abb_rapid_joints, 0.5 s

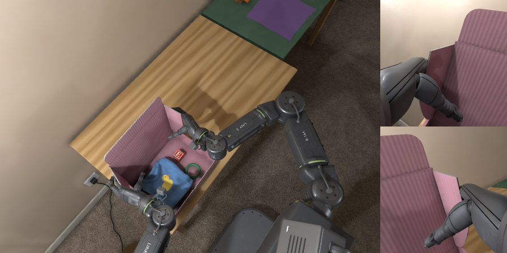R joints 87 46 -90 120 7 -77 149, 614 -126 204, 77 47 -43, 61 -74 29, 81, tips 13 -10 103, 17 83 106, 3 89 105, -11 90 102, -24 88 86. L joints 105 44 -111 122 10 -74 162, 603 113 203, 74 -51 -44, -65 -71 -29, 81, tips 12 11 103, 17 -81 106, 3 -90 105, -11 -90 102, -23 -88 86. Torso joints 563. Base. Camera 275 125 1116, 27 -29 -92, -78 -62 -4
T_ROB_R: MoveAbsJ [87.1,46.4,-90.5,119.6,6.8,-77.3,149.2], vmax, fine, tool0;
T_ROB_R: g_MoveTo 80.6;
T_ROB_R: Set_thumb [12.8,-10.3,103.3];
T_ROB_R: Set_index [17.2,82.6,106.2];
T_ROB_R: Set_middle [2.9,89.1,105.4];
T_ROB_R: Set_ring [-10.7,90.4,102.0];
T_ROB_R: Set_little [-23.8,88.1,85.6];
T_ROB_L: MoveAbsJ [104.6,44.3,-110.7,121.6,10.2,-74.2,162.1], vmax, fine, tool0;
T_ROB_L: g_MoveTo 80.6;
T_ROB_L: Set_thumb [12.4,10.9,103.1];
T_ROB_L: Set_index [17.3,-81.0,106.4];
T_ROB_L: Set_middle [3.1,-89.6,105.3];
T_ROB_L: Set_ring [-10.6,-89.9,102.2];
T_ROB_L: Set_little [-23.4,-87.7,85.8];
Set_torso [563.4];
Set_base [0.0,0.0,0.0];

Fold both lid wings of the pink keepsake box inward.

T_ROB_R: MoveAbsJ [87.1,48.3,-90.4,119.3,7.0,-74.6,148.8], vmax, fine, tool0;
T_ROB_R: Set_thumb [12.3,-9.8,103.4];
T_ROB_R: Set_index [18.2,87.6,104.2];
T_ROB_R: Set_middle [3.0,89.3,105.4];
T_ROB_R: Set_ring [-10.7,90.2,101.7];
T_ROB_R: Set_little [-23.7,88.3,85.7];
T_ROB_L: MoveAbsJ [102.4,47.1,-108.3,121.1,9.3,-71.1,159.6], vmax, fine, tool0;
T_ROB_L: Set_thumb [12.5,10.1,103.1];
T_ROB_L: Set_index [17.4,-78.0,106.9];
T_ROB_L: Set_middle [3.2,-89.3,105.2];
T_ROB_L: Set_ring [-10.5,-89.3,102.2];
T_ROB_L: Set_little [-23.4,-87.9,86.0];
Set_torso [562.5];
Set_base [0.1,-0.1,0.0];
